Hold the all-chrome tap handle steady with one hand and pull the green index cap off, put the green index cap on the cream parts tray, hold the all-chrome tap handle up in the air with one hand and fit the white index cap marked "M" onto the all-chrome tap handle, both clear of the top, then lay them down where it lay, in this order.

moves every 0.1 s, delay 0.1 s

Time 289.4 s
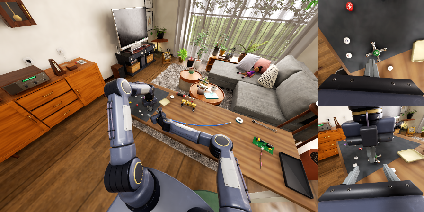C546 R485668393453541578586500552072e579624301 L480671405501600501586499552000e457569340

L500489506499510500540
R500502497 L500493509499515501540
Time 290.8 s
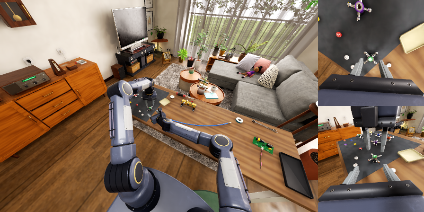C546 R485668393453541578586500552072e578624301 L479665413500600499599500515047e458575343

L501506496500499500500
L501513495500498500500
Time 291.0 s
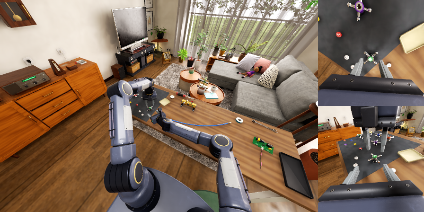C546 R485668393453541578586500552072e578624301 L479665413500600499599500515047e458575343

L500518495500497500500
L500519495
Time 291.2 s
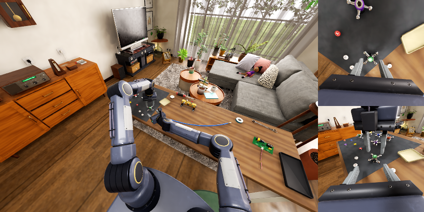C546 R485668393453541578586500552072e578624301 L479669413500600499599500517047e458576344

L500519496
L501517497
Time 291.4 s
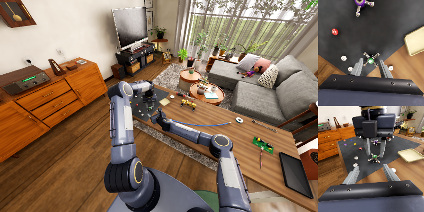C546 R485668393453541578586500552072e578624301 L479673412500600499598500518047e458578345

L501514498
L501510498
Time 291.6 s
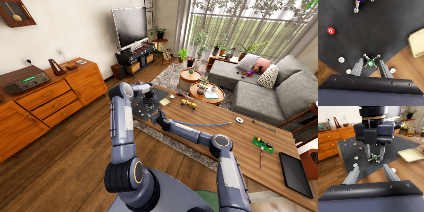C546 R485668393453541578586500552072e578624301 L479677412500600499598500518047e458580345

L501505498
hold
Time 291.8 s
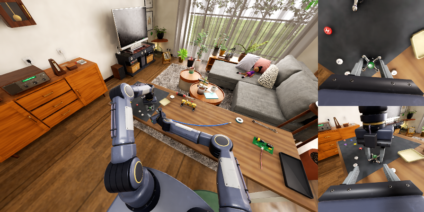C546 R485668393453541578586500552072e578624301 L479679412500600499598500518047e458580346

L501500498
L501500498500499500460
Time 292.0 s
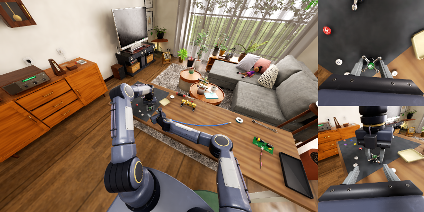C546 R485668393453541578586500552072e578624301 L479679412500600499598500518047e458580346

L501500498500499500460
L501500498500500500460
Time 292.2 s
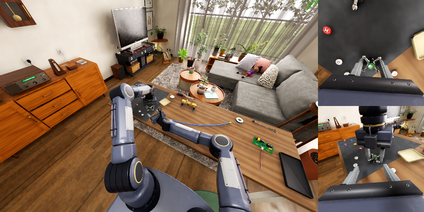C546 R485668393453541578586500552072e578624301 L479679412500600499598500519044e458580346

L501500498501500501460
L501500498501500501469
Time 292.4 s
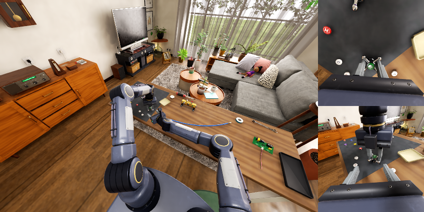C546 R485668393453541578586500552072e578624301 L479679412500600499598500519030e458580346

L501500498500500500500
hold
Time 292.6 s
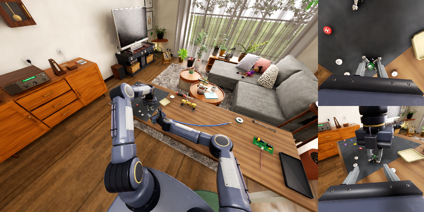C546 R485668393453541578586500552072e578624301 L479679412500600499598500519029e458580346

hold
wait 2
L501495497500499500500
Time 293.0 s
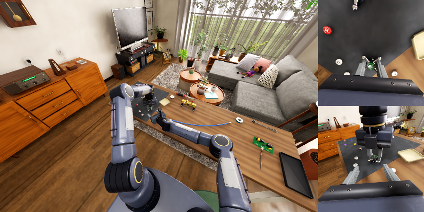C546 R485668393453541578586500552072e578624301 L479679412500600499598500519029e458580346

L501490495500497500500
L502491489500491500500
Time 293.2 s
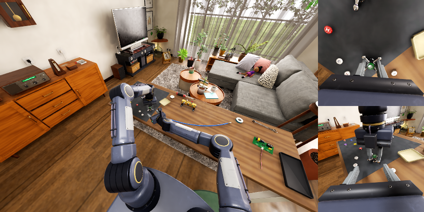C546 R485668393453541578586500552072e578624301 L479677411500600499598500521029e458579345

L503496483500486500500
L503498480500484500500
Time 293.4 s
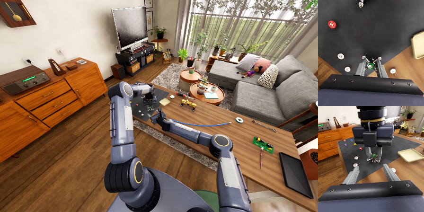C546 R485668393453541578586500552072e578624301 L479676408500600499595500531029e457576343

L503499480500484501500
L503502483500486501500
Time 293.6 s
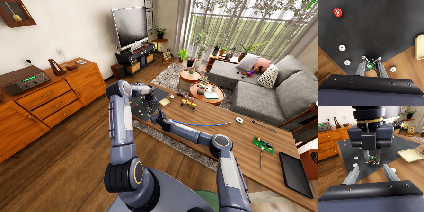C546 R485668393453541578586500552072e578624301 L480676404500600499590500543029e458572342

L503505488500489500500
L502507492500494500500
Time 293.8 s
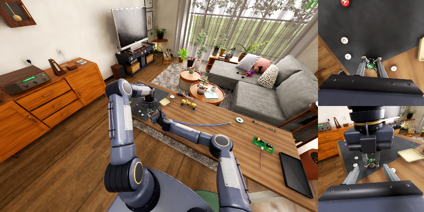C546 R485668393453541578586500552072e578624301 L480677402500600499586500550029e458571341

L501507496500498500500
hold
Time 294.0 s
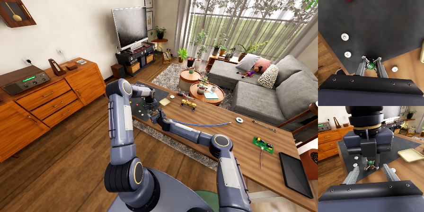C546 R485668393453541578586500552072e578624301 L480679401500600499586500552029e458572341

L500502499500500500510
hold
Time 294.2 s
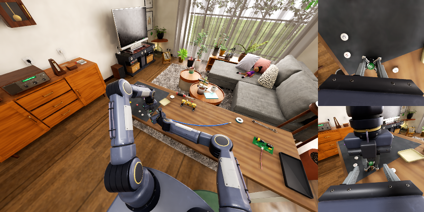C546 R485668393453541578586500552072e578624301 L480679401500600499585500552029e458572342

L501500498
hold
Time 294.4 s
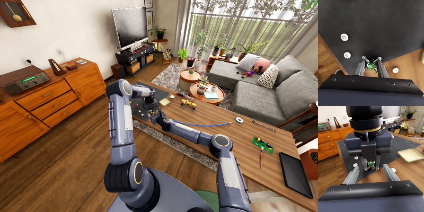C546 R485668393453541578586500552072e578624301 L480679401500600499585500552039e458572342

L501499498
L501495498
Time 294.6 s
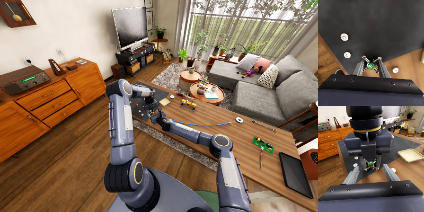C546 R485668393453541578586500552072e578624301 L480679401500600499585500552039e458572342

L501489498
L501482498
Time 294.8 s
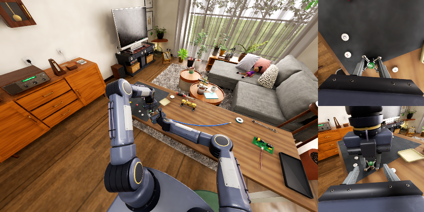C546 R485668393453541578586500552072e578624301 L480677401500600499585500552039e458570341

L501479498
L502484498
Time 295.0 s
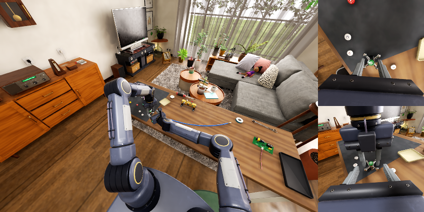C546 R485668393453541578586500552072e578624301 L480672401500600499585500552039e457568339

L502490498
L501495499
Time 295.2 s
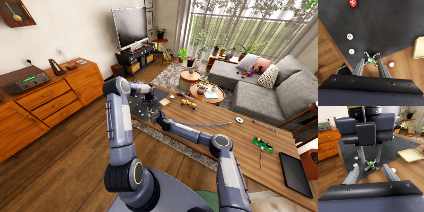C546 R485668393453541578586500552072e578624301 L480670401500600499585500552039e457567339

hold
L501500498
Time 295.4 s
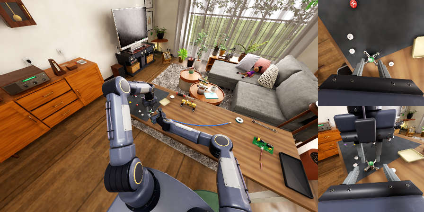C546 R485668393453541578586500552072e578624301 L480669401500600499586500552039e457567338

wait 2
R498505502 L501500498500500500486
R494509508
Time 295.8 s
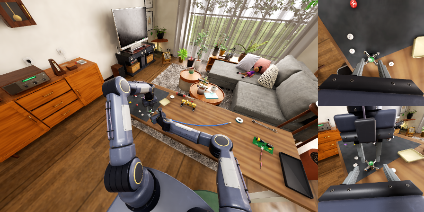C546 R485668394453541578586500552072e577624301 L480669401500600499586500552039e457567338

R490515513 L501501499
R488518516499500500500
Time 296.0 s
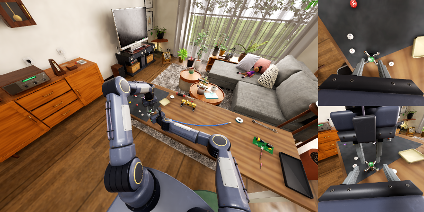C546 R483670397453541578585500552072e572625302 L480669401500600499585500552032e457567338

R490517513
R494514507
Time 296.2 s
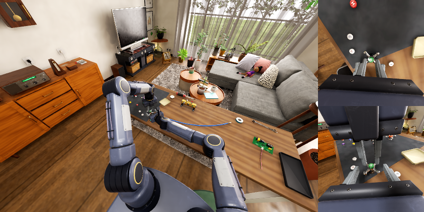C546 R480674401453541578585500552072e565626302 L480669401500600499586500552025e457567338

R498513502
R498512498 L502500498
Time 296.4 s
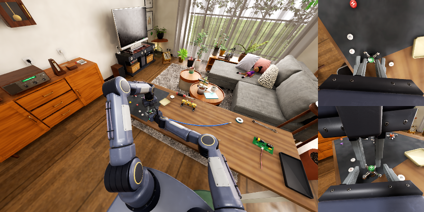C546 R478676404453541578585500552072e562627302 L480669401500600499585500552025e457567338

R500508495
hold
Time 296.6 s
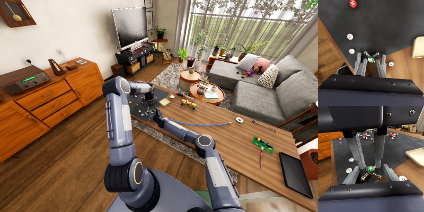C546 R478677405453541578585500552072e560628302 L480669401500600499585500552025e457567338

hold
R502505492499500499460
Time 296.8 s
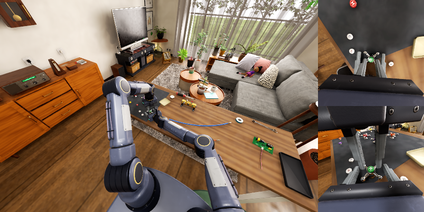C546 R477677405453541578585500552072e560628302 L480669401500600499585500552025e457567338

R502505492499500499460
R502504491499500500460
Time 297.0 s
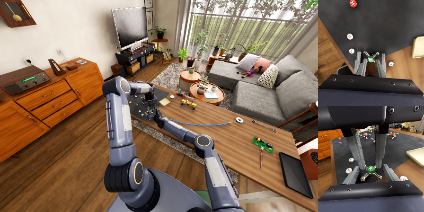C546 R477678405453541578585500552072e559627303 L480669401500600499585500552025e457567338

hold
R502505491500500500460
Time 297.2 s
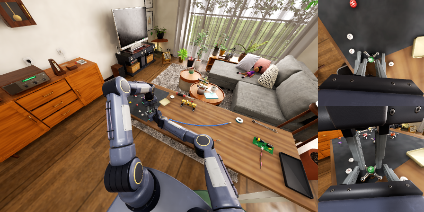C546 R477677405453542578585500552057e560627303 L480669401500600499585500552025e457567338

R502505491500500500460
R502505491499500500490
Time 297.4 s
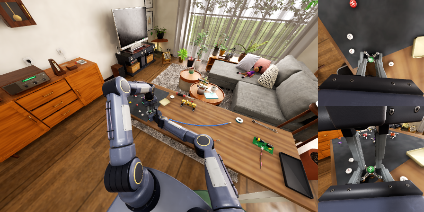C546 R477677405453541578585500552051e560628302 L480669401500600499585500552025e457567338

R502505491499500500490
R502505491499500500490
